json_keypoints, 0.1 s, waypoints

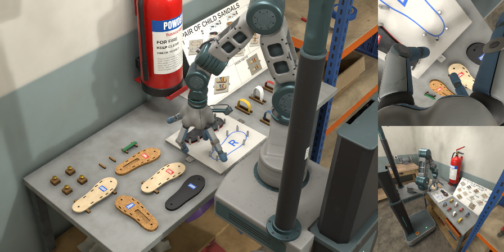R 387 -5 80, 3 1 -100, 7 100 1, 70, tips 0 -45 157, 124 0 138, 0 44 157, -124 0 138. Base. Camera -504 1022 1263, 52 -58 -63, -74 -67 0
{"arm": {"points": [383.4, -5.2, 200.2, 383.3, -49.4, 80.0, 389.9, 40.2, 80.6], "thumb": [0.0, -45.0, 157.4], "index": [124.0, 0.0, 138.1], "middle": [0.0, 43.9, 157.4], "ring": [-124.2, 0.0, 138.0]}, "base": [0.0, 0.0, 0.000]}

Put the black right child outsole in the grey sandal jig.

{"arm": {"points": [354.9, 45.1, 198.9, 330.7, 8.2, 78.7, 382.4, 81.0, 79.1], "thumb": [0.0, -44.5, 158.2], "index": [123.8, 0.0, 137.3], "middle": [0.0, 44.0, 157.5], "ring": [-124.4, 0.0, 138.4]}, "base": [0.3, 0.0, 0.000]}
